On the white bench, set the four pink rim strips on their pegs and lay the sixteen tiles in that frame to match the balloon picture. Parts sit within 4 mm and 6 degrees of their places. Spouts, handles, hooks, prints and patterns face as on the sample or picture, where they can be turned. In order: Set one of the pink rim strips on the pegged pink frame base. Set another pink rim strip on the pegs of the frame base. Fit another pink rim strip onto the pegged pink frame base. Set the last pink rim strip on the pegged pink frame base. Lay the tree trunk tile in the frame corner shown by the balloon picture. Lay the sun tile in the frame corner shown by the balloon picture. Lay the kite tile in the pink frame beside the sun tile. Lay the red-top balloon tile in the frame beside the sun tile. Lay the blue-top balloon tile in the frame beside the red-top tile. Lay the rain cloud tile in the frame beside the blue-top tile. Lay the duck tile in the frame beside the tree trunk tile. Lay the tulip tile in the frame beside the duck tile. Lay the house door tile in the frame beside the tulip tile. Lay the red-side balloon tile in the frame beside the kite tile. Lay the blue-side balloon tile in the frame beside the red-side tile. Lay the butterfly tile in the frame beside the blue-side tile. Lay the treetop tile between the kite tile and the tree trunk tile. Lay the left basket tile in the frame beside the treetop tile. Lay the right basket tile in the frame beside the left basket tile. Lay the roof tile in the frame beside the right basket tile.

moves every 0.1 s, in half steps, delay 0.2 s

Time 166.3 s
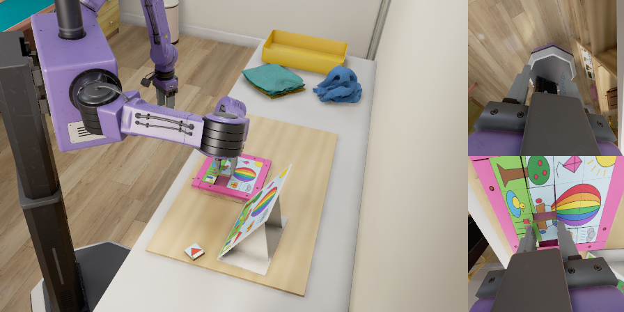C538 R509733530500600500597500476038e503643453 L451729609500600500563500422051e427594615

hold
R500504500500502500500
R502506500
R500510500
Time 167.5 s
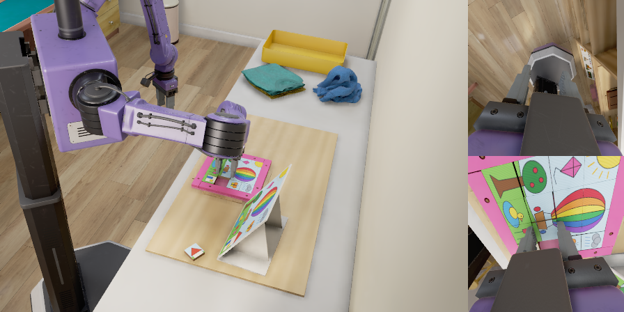C538 R509736531499600500596501472038e504645456 L451729609500600500563500422051e427594615

hold
R500500502500500500513
hold
hold
R500500500
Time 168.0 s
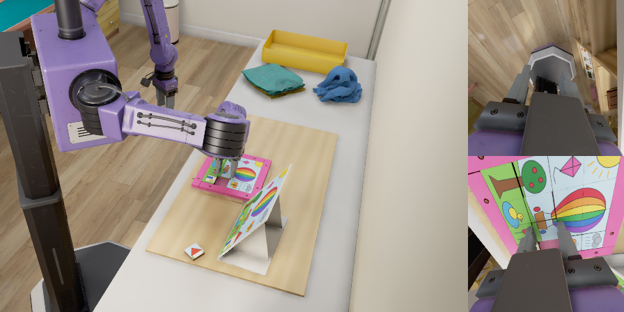C538 R509737531499600500596501471040e504645456 L451729609500600500563500422051e427594615

R499494496
R499482489500498500500
R492470465500490500500
R485460430500480500500e472486423
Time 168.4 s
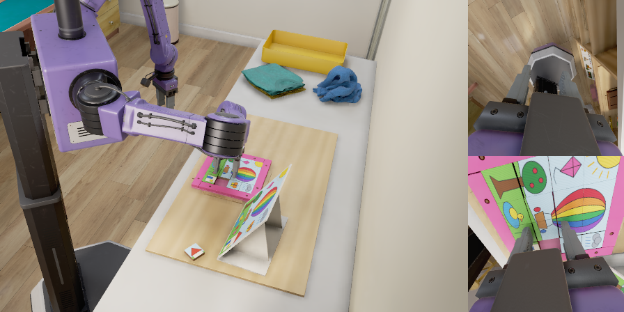C538 R509736531499600500596501471051e504645456 L451729609500600500563500422051e427594615

R474460392500466500500e451490384
R467468362500454500500e424502353
R463476346500444500500e399512344
R461486337498440500500e373524344
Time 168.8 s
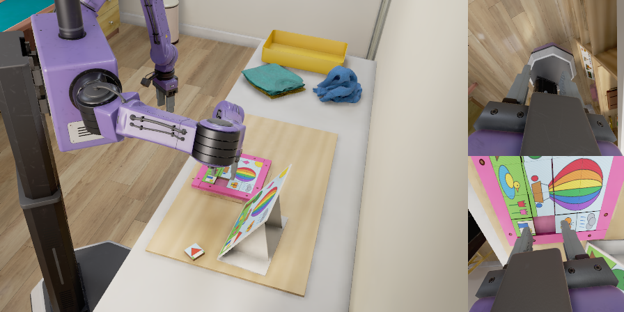C538 R506730519500600500599500483051e500643445 L451729609500600500563500422051e427594615

R459494337498438500500
R458500334498438500500
R458508334498438500500
R458514334498438500500
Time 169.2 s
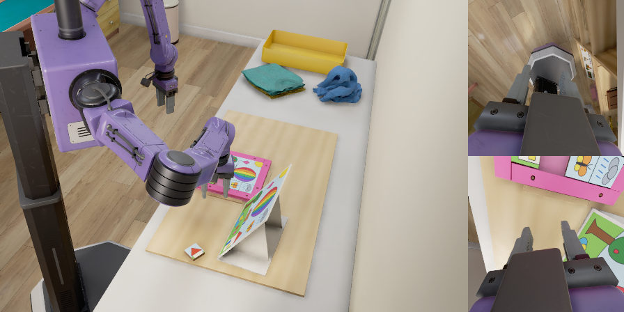C538 R500728493500600501599500517051e481645419 L451729609500600500563500422051e427594615

R460524343498438501500
R463532354498440501500
R471538381498448501500
R479536414498462500500
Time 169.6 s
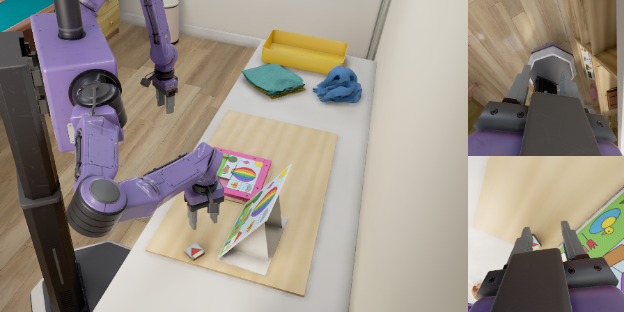C538 R494730466500600501587499550051e447652403 L451729609500600500563500422051e427594615

R487528447498476500500
R494516476
R498508491
hold
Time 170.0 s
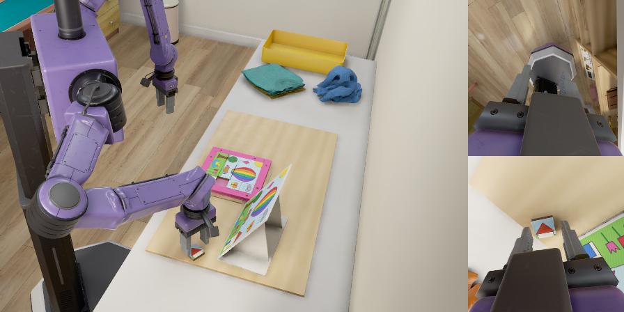C538 R490736453500600500574500567051e429653402 L451729609500600500563500422051e427594615

hold
hold
R500506500
R500514500500498500500
R500516500
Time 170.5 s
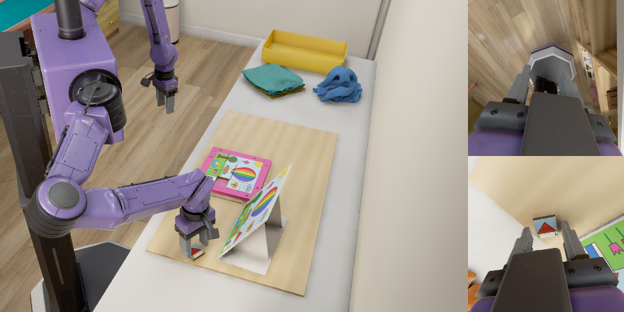C538 R490736452500600500574500568051e428653403 L451729609500600500563500422051e427594615

R500514500
hold
hold
hold
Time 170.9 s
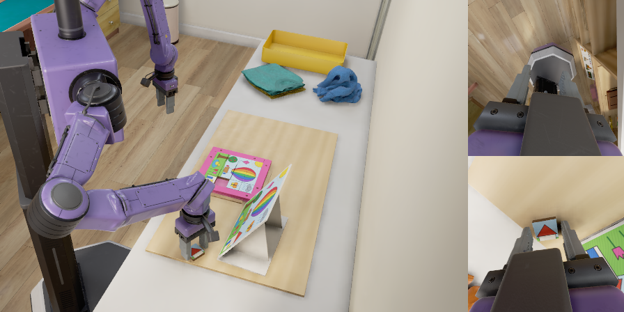C538 R490739452500600500573500568051e429653402 L451729609500600500563500422051e427594615

R500500500500500500476
hold
hold
hold
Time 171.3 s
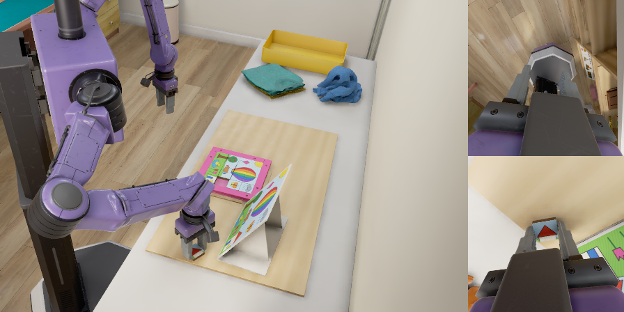C538 R490739452500600500573500568038e429654402 L451729609500600500563500422051e427594615

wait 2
R501486504
R503472513
R506458533500504500500
R511452552500512500500
R515456570500532500500
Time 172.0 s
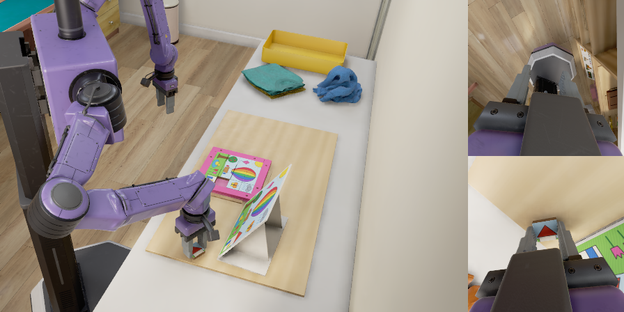C538 R490737453500600500573500568038e429653402 L451729609500600500563500422051e427594615

R519462581500556500500
R519472585500580500500
R520478590500598500500
R520484590500608500500
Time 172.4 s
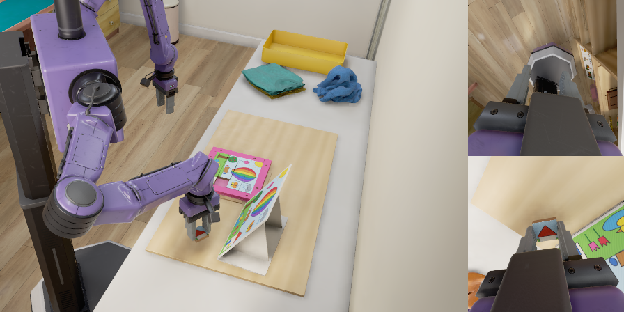C538 R493730463500600500582500557038e439652402 L451729609500600500563500422051e427594615

R520488592500614500500
R520492592502614500500
R520494592502614500500
R520498592502614500500
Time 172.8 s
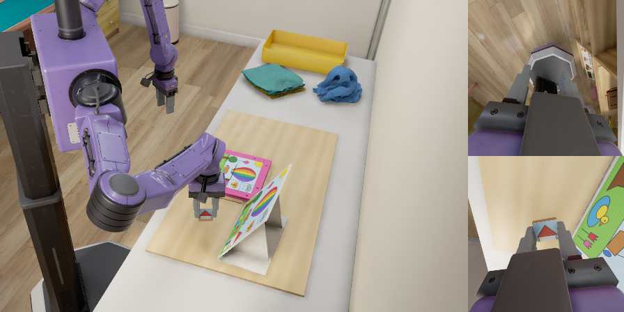C538 R496727477500600499600500502038e458650406 L451729609500600500563500422051e427594615

R520500592500616500500
R520504592500616498500
R520506592500614498500
R520510590500614498500e580484584
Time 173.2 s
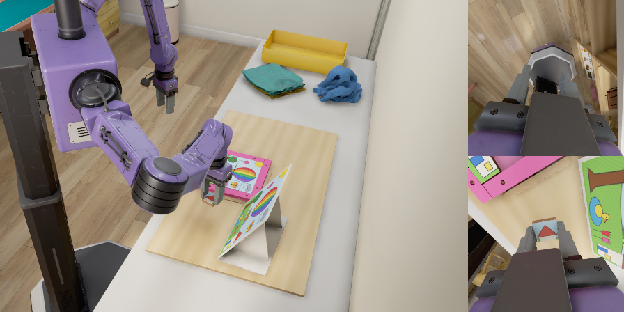C538 R499726493500600499581500441038e477646416 L451729609500600500563500422051e427594615

R520512590502614500500e570490588
R518520589502610500500e563494586
R519524585502602499500e554494586
R515528570500580498500e543500575
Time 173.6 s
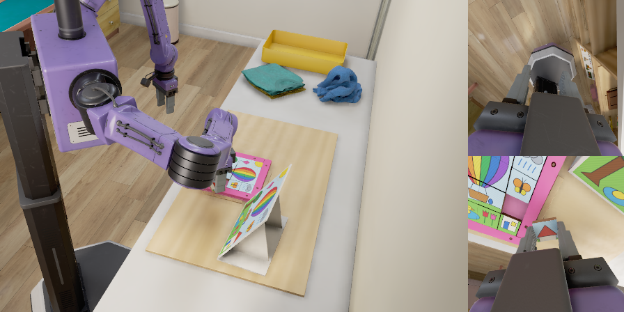C538 R503728508500600499528499404038e492643431 L451729609500600500563500422051e427594615

R512528551500558498500
R507520529502532500500
R503512513502516500500
hold
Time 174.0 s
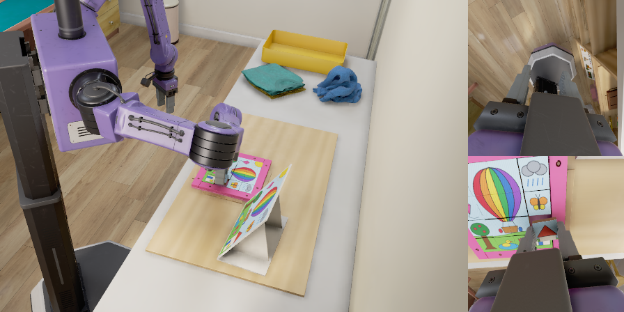C538 R506732520500600499479499402038e500643444 L451729609500600500563500422051e427594615

hold
hold
hold
R499502498
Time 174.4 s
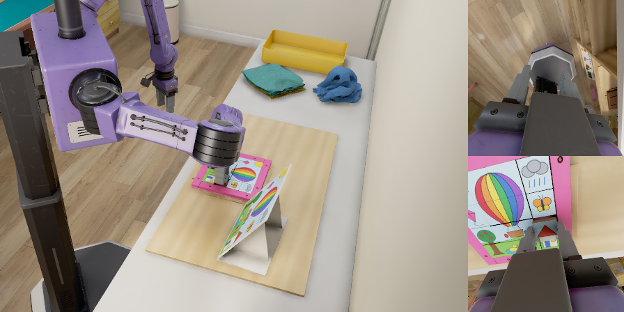C538 R506734522500600500472500404038e500643446 L451729609500600500563500422051e428594615

R499506498
R499510498
R500514500
R500514500
R500512500
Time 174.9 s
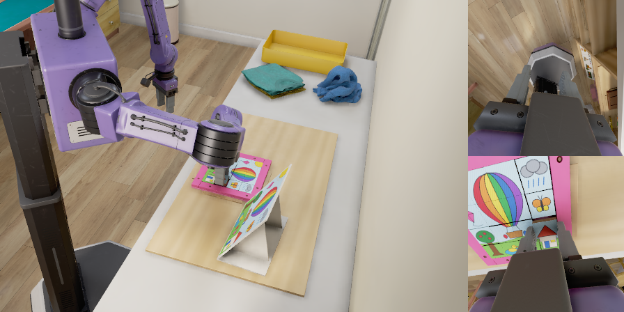C538 R506734522499600500472500404038e500643446 L451729609500600500563500422051e428594615

hold
hold
hold
R500500500500500500513
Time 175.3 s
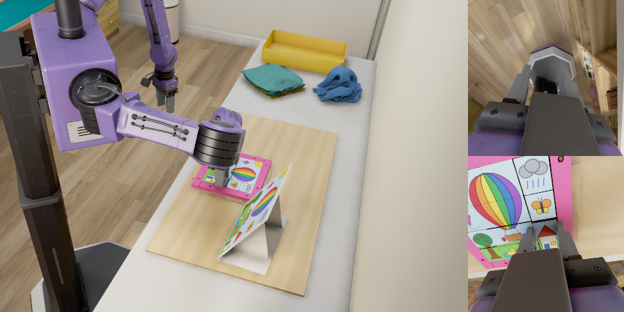C538 R506736522499600500472500404038e501644447 L451729609500600500563500422051e428594615

hold
hold
hold
R498498500
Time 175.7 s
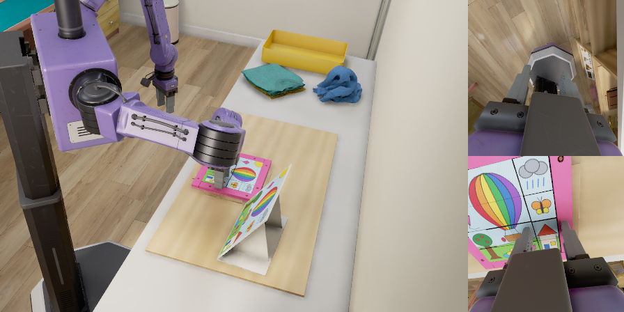C538 R506737522499600500472500404051e501644447 L451729609500600500563500422051e428594615

R499486498
R498468491
R498438475e480476458
R495412453500500500540e463472433
R492390428500500500540e442472405
R487382406500500500525e420482387
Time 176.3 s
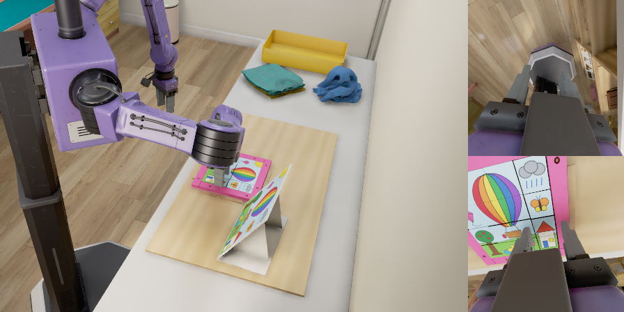C538 R506732520500600500472500404051e500642444 L451729609500600500563500422051e428594615

R486382387
R484392376
R483410374
R483430380
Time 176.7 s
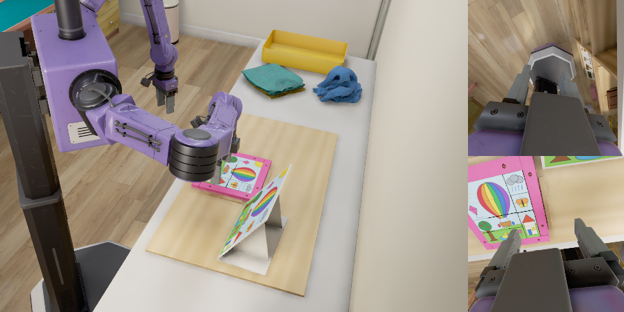C538 R504713506500600501472501404094e487639426 L451729609500600500563500422051e427594616

R485454403
R491474430
R496490460
hold
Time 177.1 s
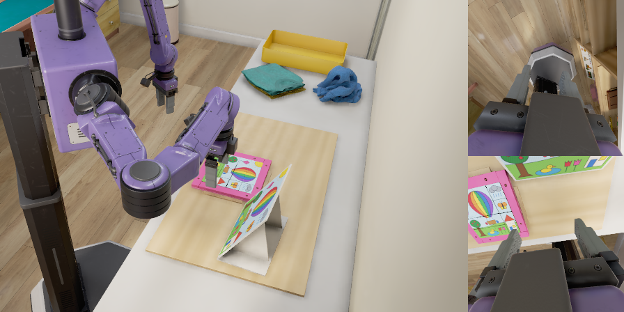C538 R502700487500600501472501404094e467647410 L451729609500600500563500422051e427594616

R500500494
hold
hold
hold
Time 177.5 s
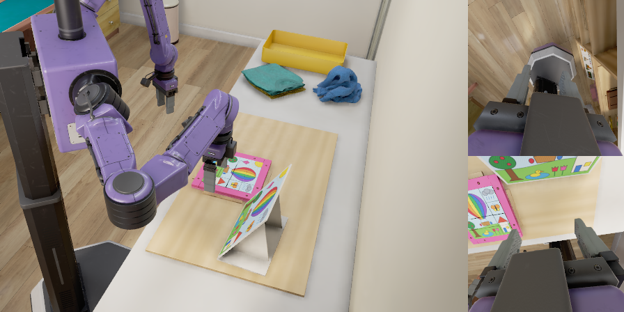C538 R501699482500600500472500404094e462650408 L451729609500600500563500422051e427594615

hold
hold
hold
hold
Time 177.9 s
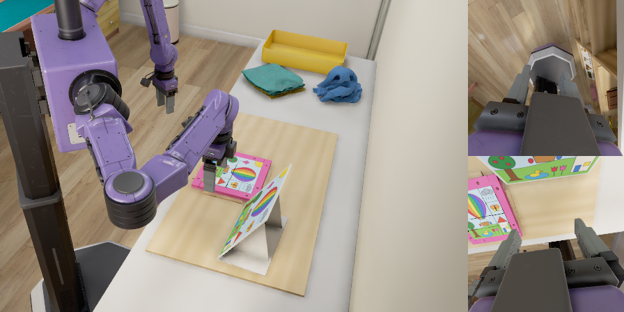C538 R501699482500600500472500404094e462650408 L451729609500600500563500422051e427594615

hold
hold
hold
hold
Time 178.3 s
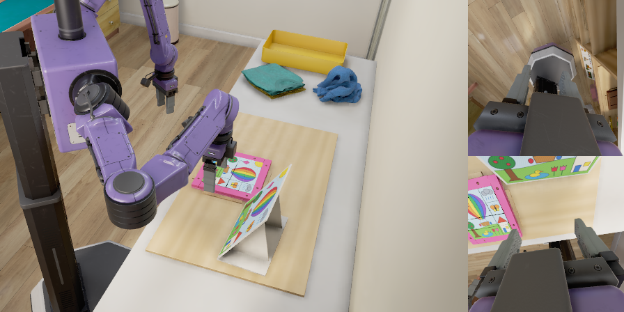C538 R501699482500600500472500404094e462650408 L451729609500600500563500422051e427594615

done
